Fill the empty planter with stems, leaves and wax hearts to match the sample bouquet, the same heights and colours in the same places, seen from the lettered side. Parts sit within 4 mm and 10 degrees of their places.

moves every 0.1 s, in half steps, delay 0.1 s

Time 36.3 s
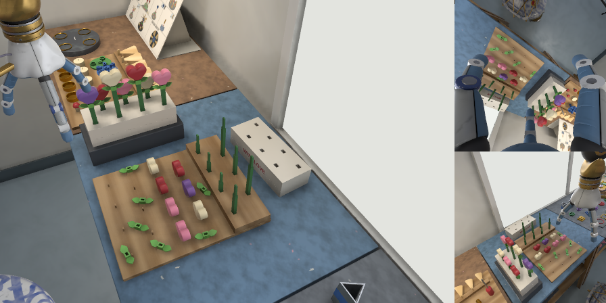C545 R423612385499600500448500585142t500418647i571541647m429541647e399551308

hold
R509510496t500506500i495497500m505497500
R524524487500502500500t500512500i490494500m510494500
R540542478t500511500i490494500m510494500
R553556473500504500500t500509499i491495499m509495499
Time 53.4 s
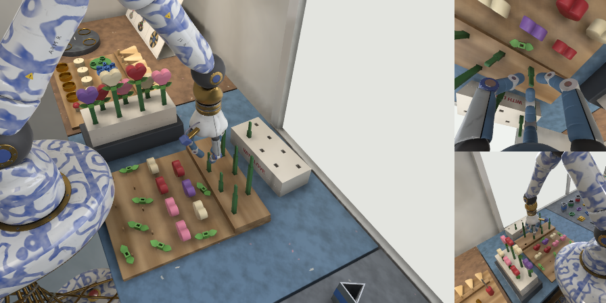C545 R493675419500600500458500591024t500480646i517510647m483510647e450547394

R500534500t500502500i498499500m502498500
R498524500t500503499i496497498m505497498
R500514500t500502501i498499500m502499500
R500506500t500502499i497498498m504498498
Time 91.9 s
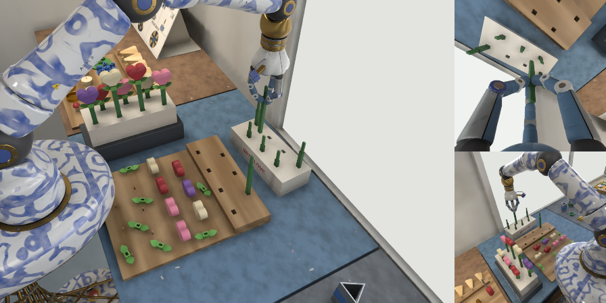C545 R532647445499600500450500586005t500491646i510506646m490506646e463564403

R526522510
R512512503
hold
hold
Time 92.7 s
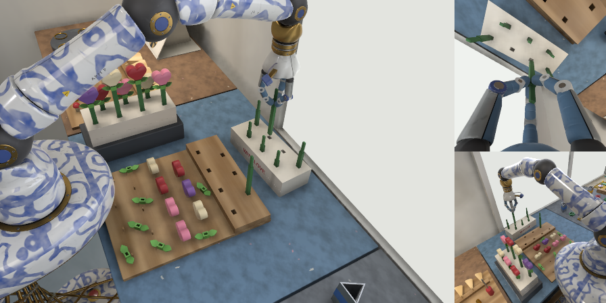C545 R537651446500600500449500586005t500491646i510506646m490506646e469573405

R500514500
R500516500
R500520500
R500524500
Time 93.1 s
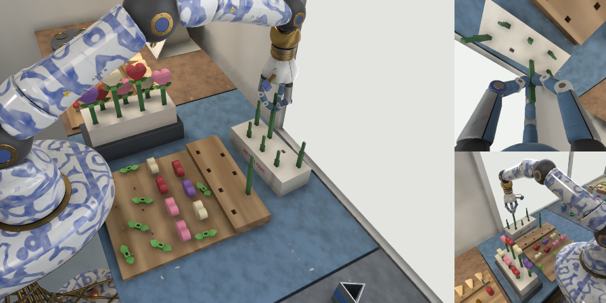C545 R537655446500600500448500585005t500491646i510506646m490506646e469574405

R500528500
R498528500
R500526500
R500518500
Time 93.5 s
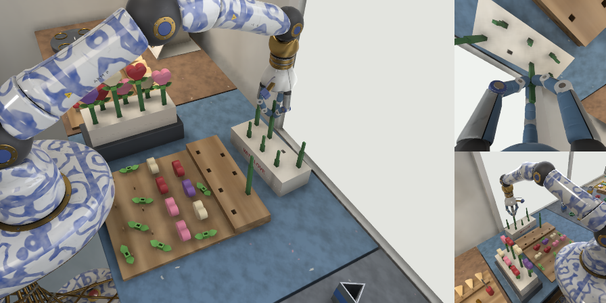C545 R537661446500600500448500585005t500491646i510506646m490506646e470576406

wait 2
Rt500502499i495499498m505499498
Rt500501499i498500499m502500499
Rt500499500i501500500m499500500
Rt500498500i501500500m499500500
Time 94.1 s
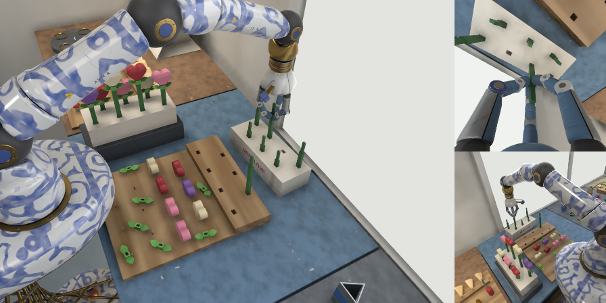C545 R537662446500600500448500585006t500491646i511506646m490506646e470576406

Rt500498500i502501500m498501500
Rt500497500i502502500
Rt500493500i505503500m495503500
Rt500493500
Ri503502500
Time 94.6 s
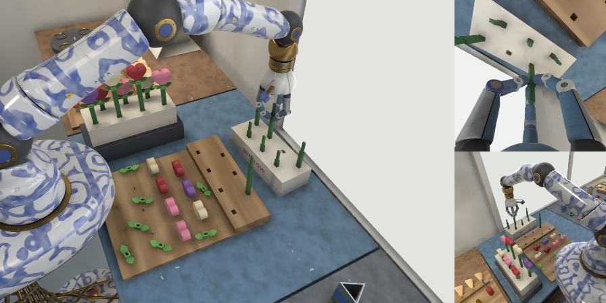C545 R537662446500600500448500585013t500487646i513507646m487507646e470577406

hold
R500496500
R500482500
R500464498
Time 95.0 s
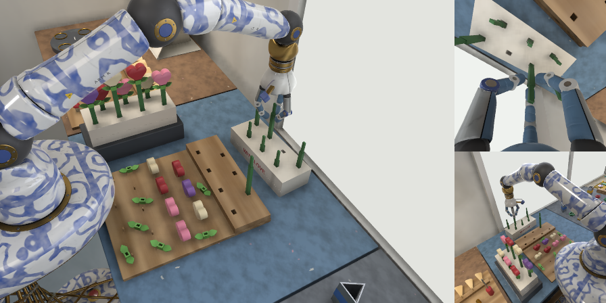C545 R537662446500600500448500585021t500482646i516509646m484509646e470576406

R498446498
R497432493t500498500i501501500m499501500
R491436477498502502500
R483446457500504502500
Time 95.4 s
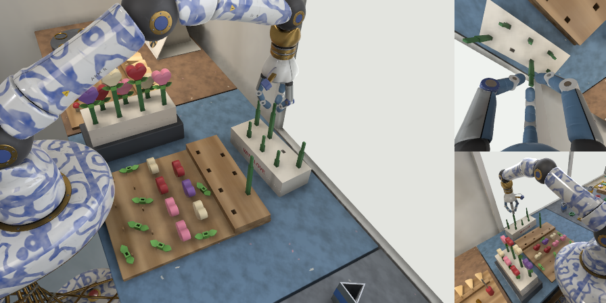C545 R537651446501600500448500585021t500481646i516509646m483509646e468572404

R475462437500504500500
R467476419500504500500
R465488410500506502500
R465500410500506502500e464446461
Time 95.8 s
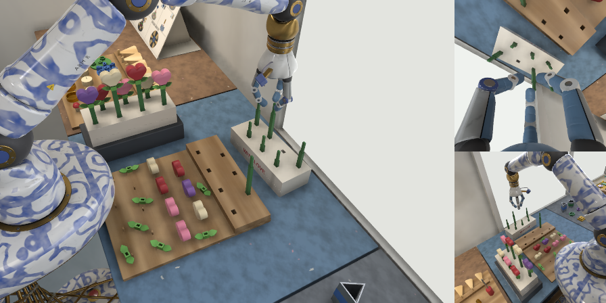C545 R532642433501600500451500587024t500480646i517510646m483510646e462558396

R465510410500506502500
R465516412500506502500
R466524414498506502500
R470530423498506500500
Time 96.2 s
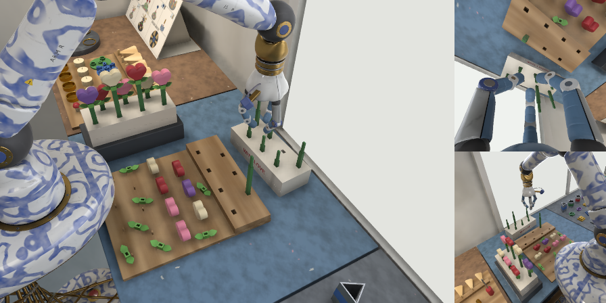C545 R524644413500600501455500589024t500480646i517510646m483510646e455547387

R479532446
R485532466
R493520484500500502500
hold
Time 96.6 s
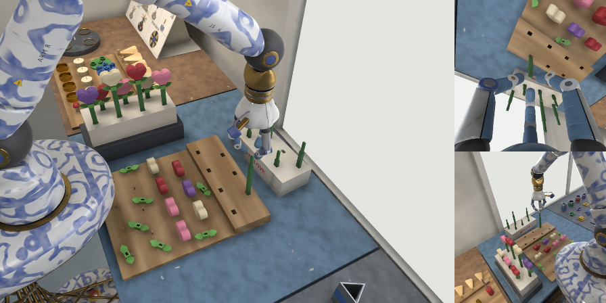C545 R519651400501600500457500590024t500480646i517510646m483510646e453544382

hold
hold
R502508502
R503520503
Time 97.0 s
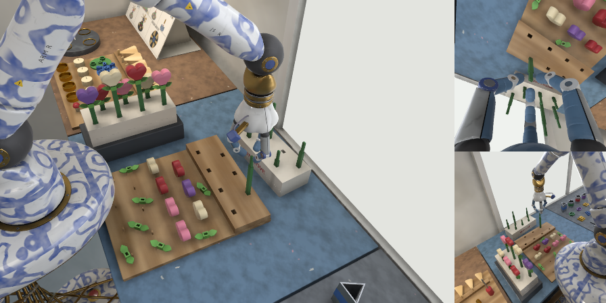C545 R518652399500600500457500590024t500480646i517510646m483510646e453545382

R502534502
R500544500
R500542500
R500536500t500502500i498499500m502499500
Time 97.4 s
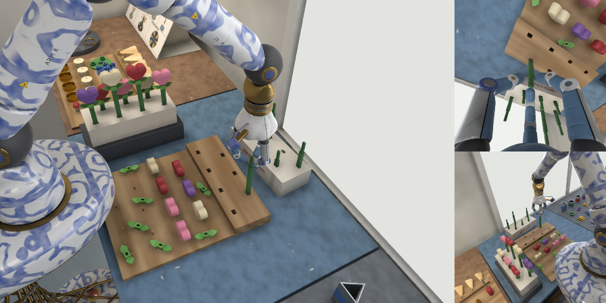C545 R519659400500600500457500590024t500480646i517510646m483510646e456547383

R500524500t500501500i497498499m503498499
R500514500t500503499i495497498m505497498
Rt500499500i500499500m500499500
Rt500503499i497498499m503498499
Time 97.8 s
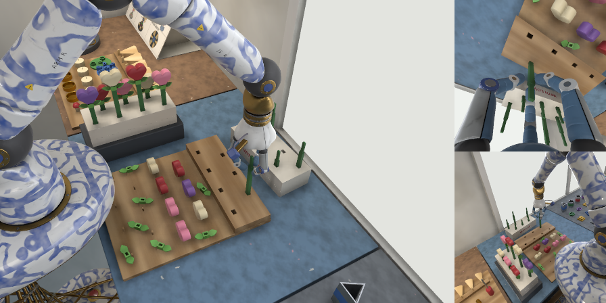C545 R519665400500600500457500591019t500481646i515509646m485509646e459550384

Rt500500501i501500501m499501501
Rt500503501i498499501m502499501
Rt500503501i498499501m502499501
Rt500504501i497498501m503498501
Rt500505500i496498500m504498500
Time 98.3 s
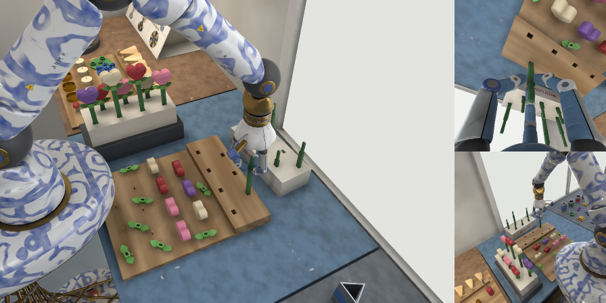C545 R519665400500600500457500591015t500484647i513507646m487508646e459550384

Rt500505500i495498500m504498500
Rt500506500i495497500m505497500
Rt500503500i499500500m500500499
Rt500503498i495497497m505497497
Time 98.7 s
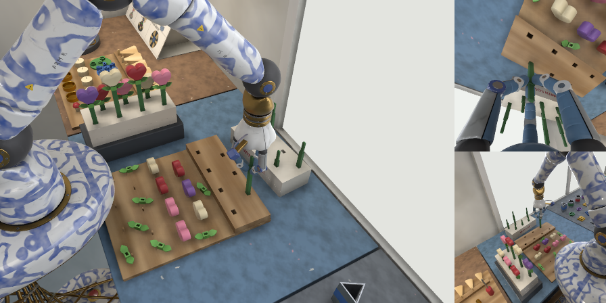C545 R519665400500600500457500590007t500489647i510506648m489506648e459550384

Rt500503497i492496495m508496495
hold
Ri493497496
Rm506498497
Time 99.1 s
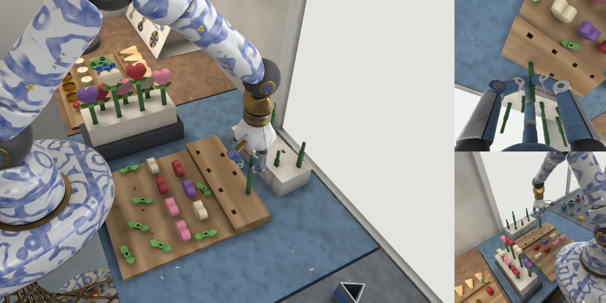C545 R519665400500600500457500590005t500490646i510505647m490505647e459550384

Ri493498497
hold
R500496500
R500480500
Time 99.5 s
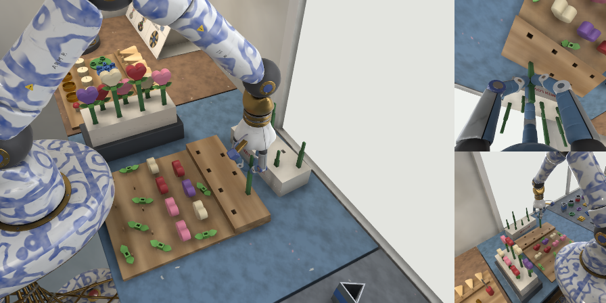C545 R519665400500600500457500590005t500490646i510505647m490505646e459550384

R500460500
R502440502
R505426507
R517416522500498500500
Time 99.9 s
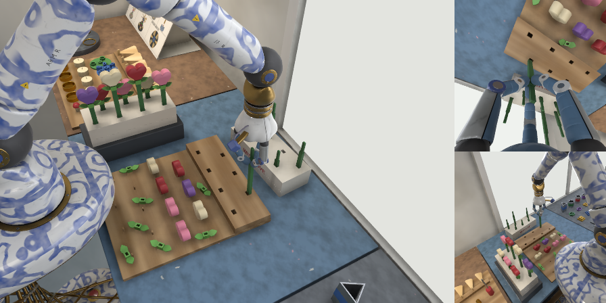C545 R519657400500600500457500590005t500490646i510505647m490505646e456547382

R532414540500496500500i493498496m507499497
R548432558500496500500
R561454573500494500500
R565482583500492500500
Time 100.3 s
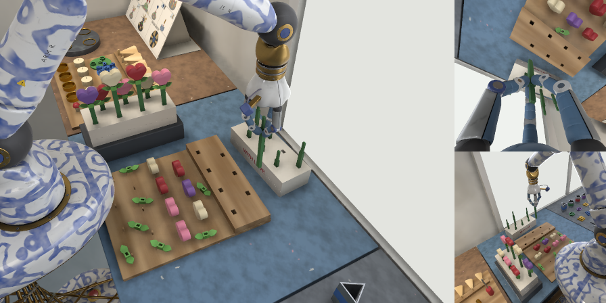C545 R526639408500600500455500589005t500490646i510505647m490505646e454546384

R567506585500492500500
R562534578500494500500
R555554566500494500500
R537560545
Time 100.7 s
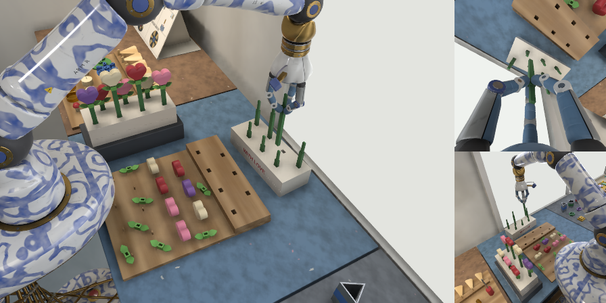C545 R540639426500600499450500587005t500490646i510505646m490505646e467562394

R519556523502498498500
R506534508
Rt500501500i492499497
hold
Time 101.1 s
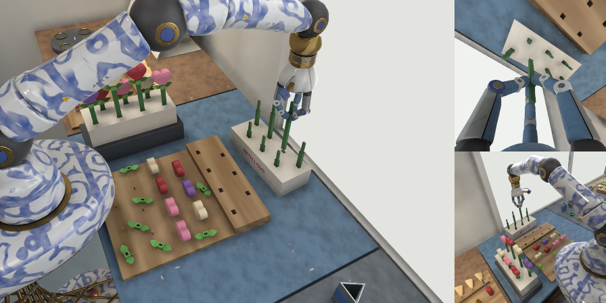C545 R545650432499600500449500586005t500490646i510505646m490505646e473574398

R500500500
Rt500502499
R502506500504502499500
R502510498506504499500
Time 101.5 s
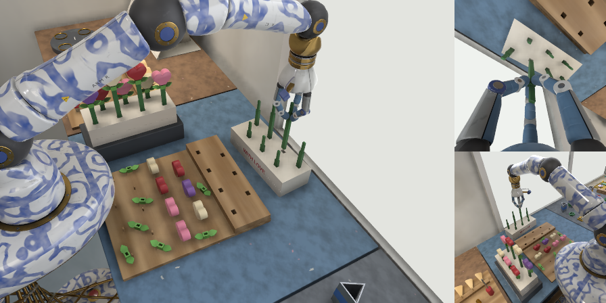C545 R545650432500600500449500586005t500490646i510505647m490505646e473574398

R502512498504504499500
R500516498
R500520500
R500522500i492498496
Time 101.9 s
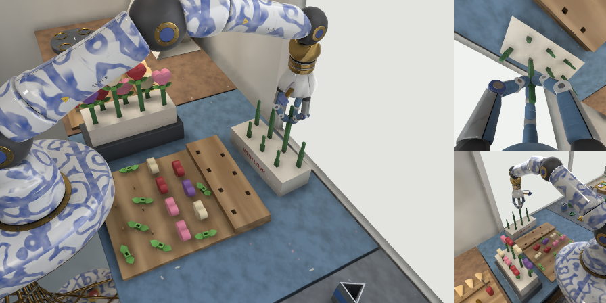C545 R545653432500600503451497587005t500490646i510506647m490506647e473573397

R500526500
R500528500m507499497
R500526500t500501500
R500522500
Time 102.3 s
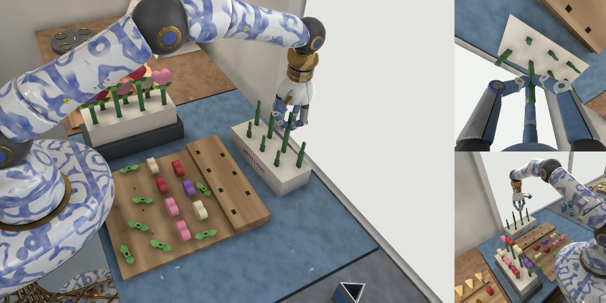C545 R546659432500600503451497587005t500490646i510505647m490506647e474575397

R500512500
Rt500501499
hold
R500500500
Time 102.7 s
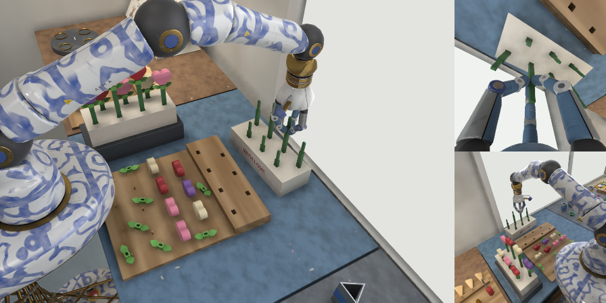C545 R546662432501600503451497587005t500490646i510505647m490506647e474576397

Ri494499498m506499498
Rt500501500i498500499m502500499
Rt500499500i501500500m499500500
Rt500498500i501501500m499501500
Rt500497500i501501500m498501500
Rt500497500i502502500
Rt500494501i505503500m495503500
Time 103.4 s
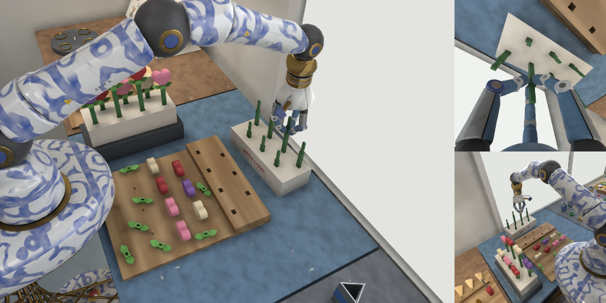C545 R546662432501600503451497587010t500488646i511506647m488507647e474576397

Rt500494501
Rt500495500
hold
R500496500
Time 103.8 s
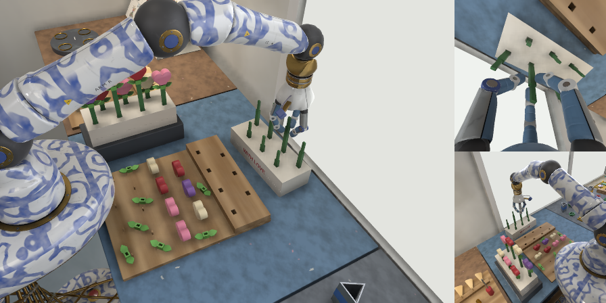C545 R546662432501600503451497587021t500482647i516509647m484509647e474576397

R500480500
R498462500t500497501i503502500m498502500
R497442497t500494501i506504500m495503500
R495426493t500494500m495503500
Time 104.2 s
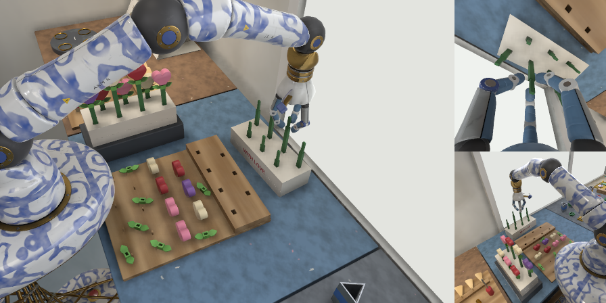C545 R545656432501600503451497587024t500480647i517510647m483510647e474575397

R485434476500498502500
R471454456e468442478
R457476437500498500500
R446494422498496500500
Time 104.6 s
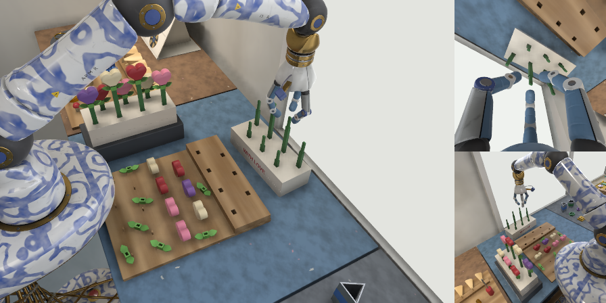C545 R541644425500600503450497586034t500475646i522513647m478512647e469565394

R443508417498496502500
R443518417
R444526420498496502500
R444530420
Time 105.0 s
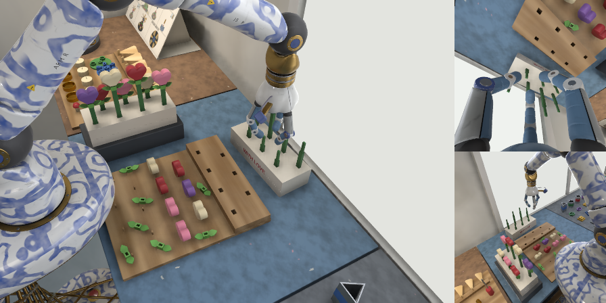C545 R528647407501600503448498585035t500475646i522513647m478513647e459550384

R446534420498498502500
R444536420498496502500
R446536422
R446538422500498502500
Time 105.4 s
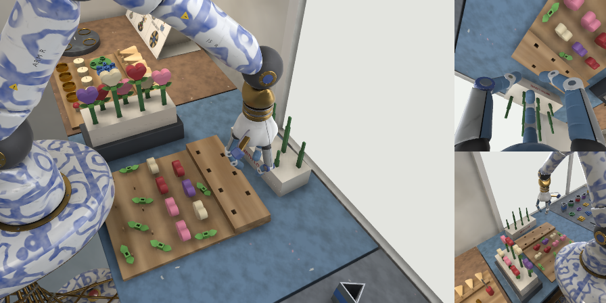C545 R516654389501600502445499584035t500475646i522513647m478513647e453544376

R448540422500498502500
R448542422498496502500
R448542424
R448544424498498500500
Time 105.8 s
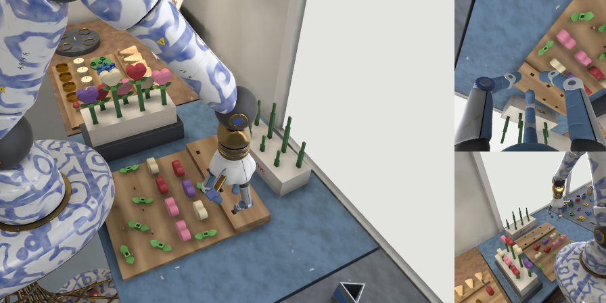C545 R505663372500600501444499583035t500475646i522513647m478513647e450541369

R448544422498498500500
R448544424498496502500
R449544427
R452544430500498500500
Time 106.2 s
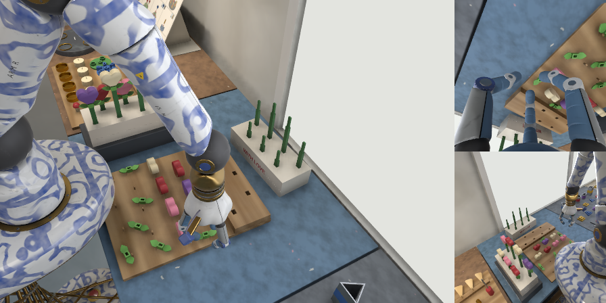C545 R493673355500600500442500581035t500475646i522513647m478513647e450541361

R462536442500498500500
R474524459
R486512480
R495504495
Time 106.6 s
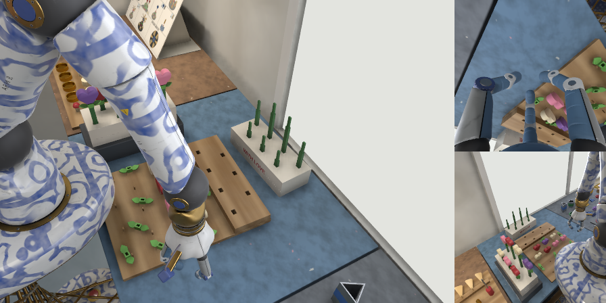C545 R485680344500600501441499581035t500475646i522513647m478512647e452544352

hold
hold
hold
B498506500
B495516500
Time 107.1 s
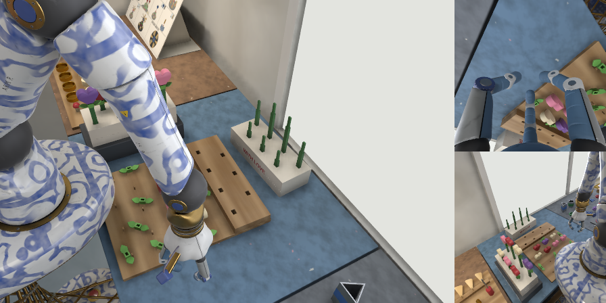C545 R485681344500600500441500581035t500475646i522513647m478513647e452544352

B492526500
B490533500
B489537500
B489537500
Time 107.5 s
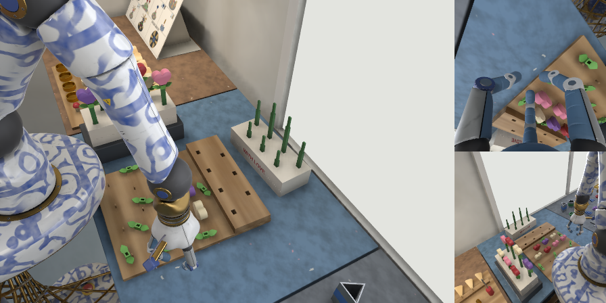C545 R477681351500600500441500581035t500475646i522513647m478513647e444544359

B490532500
B493525500
B496515500
hold
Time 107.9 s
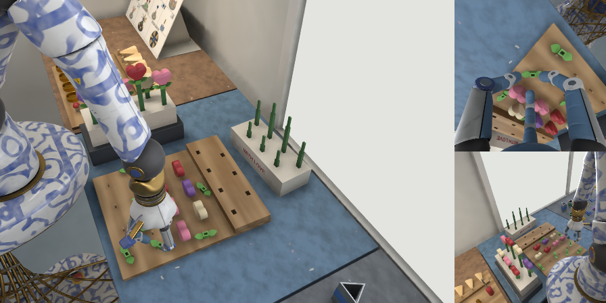C545 R466681361500600500441500581035t500475646i522513647m478513647e433544369

hold
hold
hold
hold
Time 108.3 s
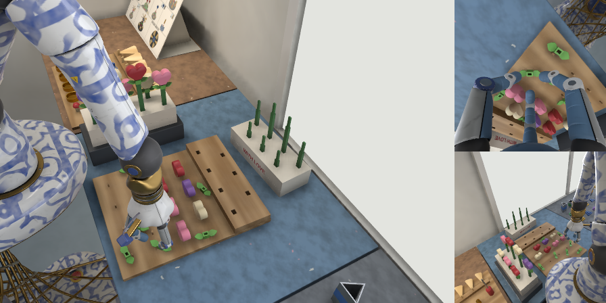C545 R465681362500600500441500581035t500475646i522513647m478513647e432544370

hold
R500518500
R502532502
R502522502
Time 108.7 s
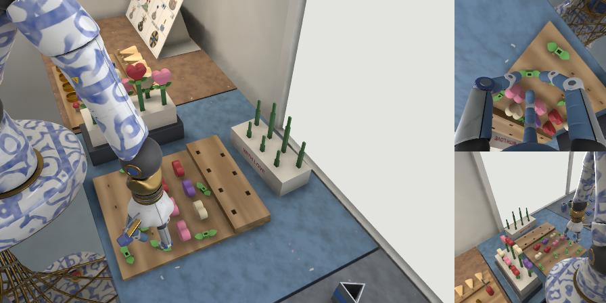C545 R465682362500600500441500581035t500475646i522513647m478513647e433545370

R500506500
R498500500
hold
R500502500
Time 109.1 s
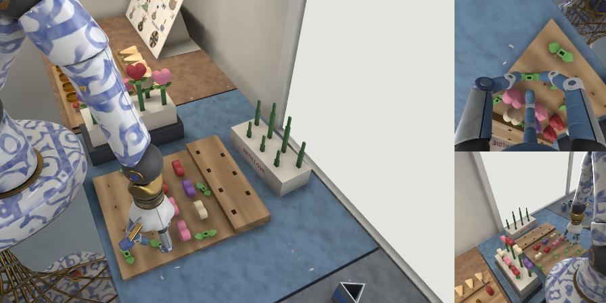C545 R465685362500600500441500581035t500475646i522513647m478513647e436547369

R500508498
R501514494
R501520494
R500524498498498500500
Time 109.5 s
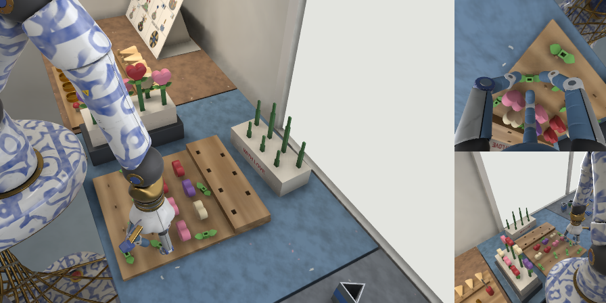C545 R465687362500600500441500581035t500475646i522513647m478513647e437548368

R500522502
R500518502500500500500t500502500i498498499m502499499
R498510500t500502499i496497498m504498498
R500506500t500504499i493496498m506496498
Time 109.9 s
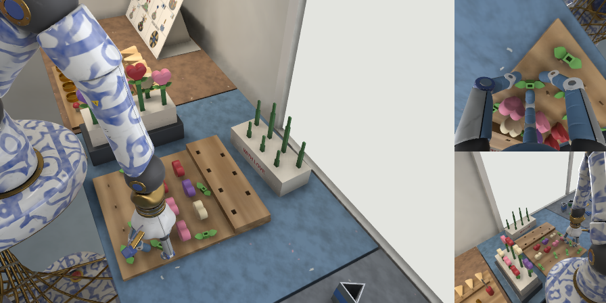C545 R465692362500600500441500581034t500475646i522513647m478512647e441552368

Rt500501500i499500500m501500500
R500500500t500503499i497498499m503498499
Rt500500501i500500501m499501501
Rt500503501i498499501m502499501
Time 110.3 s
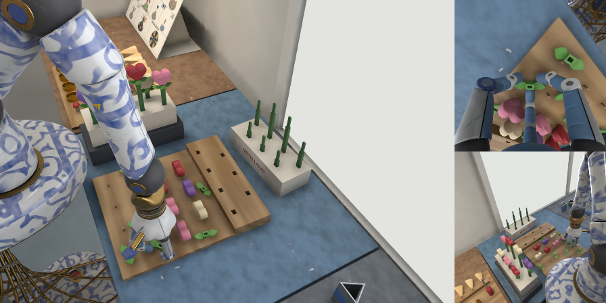C545 R465693361500600500441500581026t500478646i518510646m482510645e441552368

Ri498499501
Rt500504500i497498500m503498500
Rt500505500i496498500m500500501
Rt500505500i496498500
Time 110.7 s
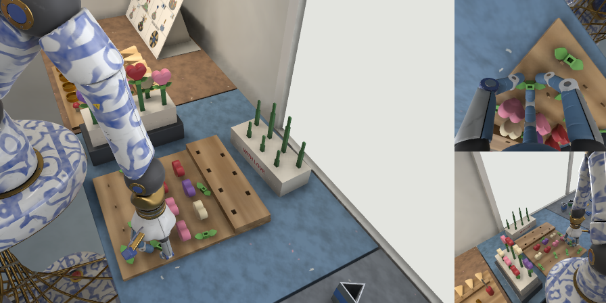C545 R465693361500600500441500581022t500480647i516509647m483510647e441552368

Rt500505500i495498500
Rt500506500i495498500m500500499
Rt500506500i495497500
Rt500506499i494497499
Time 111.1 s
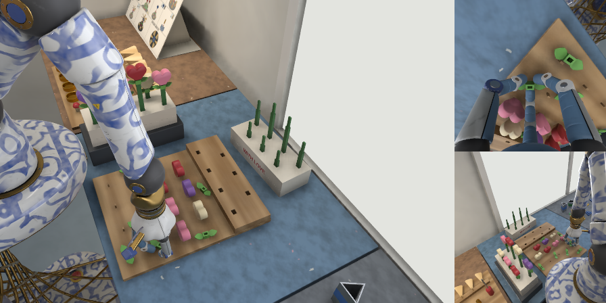C545 R465692361500600500441500581017t500486647i512507647m482511647e441552368

Rt500506499i494497499
Rt500506499i494497499
Rt500503500i496499500
Rt500502498i495498497m506497498
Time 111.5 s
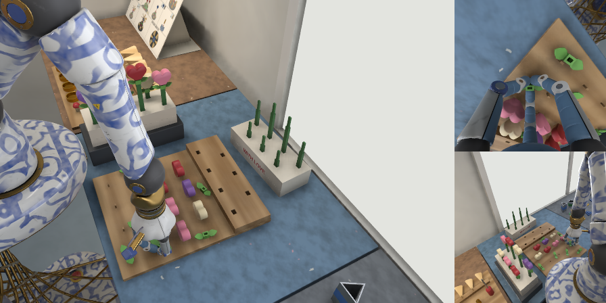C545 R465693361500600500441500581010t500492647i508504647m481511647e441552368

Rt500503497i494497496m507496497
Rt500505497i493496496m509495497
hold
Rt500504499i495498498m506497498
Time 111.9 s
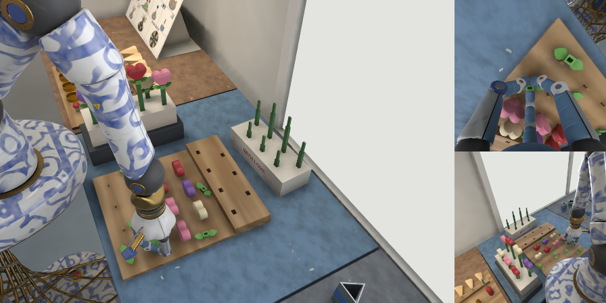C545 R465693361500600500441500581007t500493646i506503646m482510647e441552368

hold
R500496500
R502480500
R509460506500502500500m506496498
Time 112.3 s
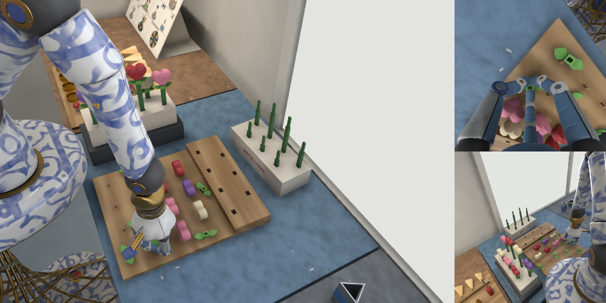C545 R465692361500600500441500581007t500493647i507503647m482511647e441552368

R526444522500506500500
R547434537500512500500
R563436549500518500500
R571444555500520500500t500504498i494497497m507496497
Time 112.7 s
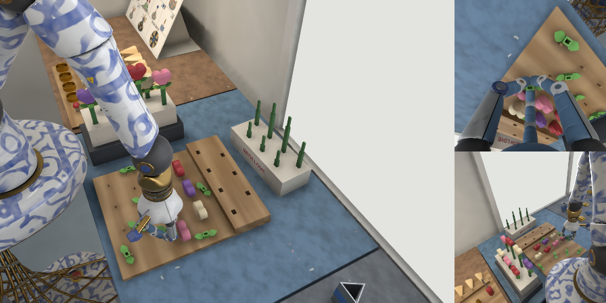C545 R471681366500600500445500583007t500493647i507503647m482511647e435546373

R576450561500520500500t500505498
R578456561500520500500m507495497
R580460563500520500500e519514543
R580464563502520500500e523518542
